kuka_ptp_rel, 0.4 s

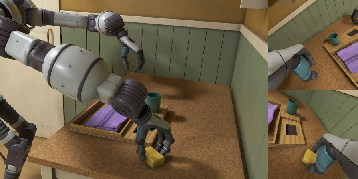R joints -59 111 62 48 144 -53 -68, 744 -778 882, 0 0 -100, 89 45 0, 49, tips 22 23 153, 30 92 154, 6 92 154. L joints 112 16 -82 98 54 -77 59, 740 -183 1014, -1 0 -100, -91 41 0, 27, tips 21 -34 153, 30 -81 154, 6 -82 154. Torso joints 433. Base. Camera 565 -1502 1362, 14 93 -33, 99 -13 6

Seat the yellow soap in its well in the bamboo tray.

R: PTP_REL {A1 0.41, A2 -0.13, A3 -0.10, A4 0.21, A5 -0.30, A6 -0.12, A7 0.27}
R: GRIP(32.2)
R: SET_thumb({thumb_x 1.0, thumb_y 9.1, thumb_z -1.9})
R: SET_index({index_x 0.1, index_y -6.7, index_z -1.4})
R: SET_middle({middle_x 0.0, middle_y -4.8, middle_z -0.5})
L: GRIP(27.4)
